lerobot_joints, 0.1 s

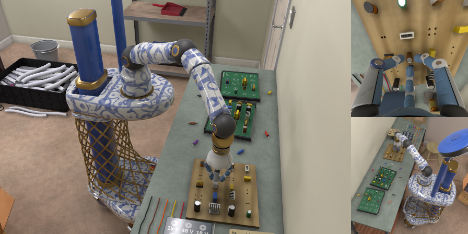R joints 30 61 -26 62 25 62 -24, 497 -413 60, -1 0 -100, 85 -53 -1, 25, tips 0 -21 147, 18 10 147, -17 10 147. Torso joints 538. Base. Camera 517 -1204 940, -17 78 -61, 98 22 0
{"j1.pos": 30.1, "j2.pos": 60.9, "j3.pos": -26.4, "j4.pos": 62.2, "j5.pos": 25.3, "j6.pos": 62.5, "j7.pos": -24.0, "grip.pos": 17, "thumb_x.pos": 0.0, "thumb_y.pos": -20.6, "thumb_z.pos": 146.9, "index_x.pos": 17.6, "index_y.pos": 9.8, "index_z.pos": 146.9, "middle_x.pos": -17.3, "middle_y.pos": 10.2, "middle_z.pos": 146.7, "t1.pos": 537.7, "forward.pos": 0.0, "left.pos": 0.0, "turn_left.pos": 0.0}

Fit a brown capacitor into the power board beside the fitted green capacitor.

{"j1.pos": 30.2, "j2.pos": 61.8, "j3.pos": -26.1, "j4.pos": 62.3, "j5.pos": 25.5, "j6.pos": 61.6, "j7.pos": -24.1, "grip.pos": 18, "thumb_x.pos": 0.0, "thumb_y.pos": -20.3, "thumb_z.pos": 147.1, "index_x.pos": 17.8, "index_y.pos": 9.8, "index_z.pos": 147.0, "middle_x.pos": -17.5, "middle_y.pos": 10.4, "middle_z.pos": 146.9, "t1.pos": 537.7, "forward.pos": 0.0, "left.pos": 0.0, "turn_left.pos": 0.0}
